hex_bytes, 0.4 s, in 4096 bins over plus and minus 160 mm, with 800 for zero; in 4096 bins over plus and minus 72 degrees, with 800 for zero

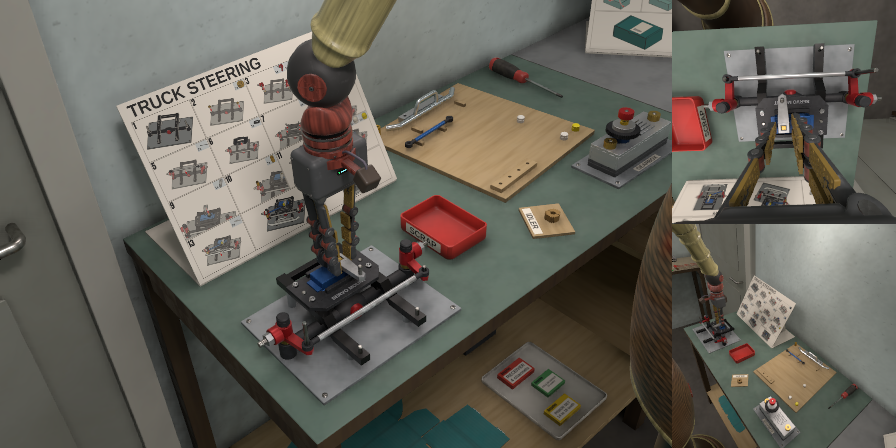R -42 646 775, 1 100 0, -78 0 -62, 25. Base. Camera 1621, -4 61 79, 100 7 0

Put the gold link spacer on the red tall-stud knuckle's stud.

7EC74D66380280282BCF7800800800
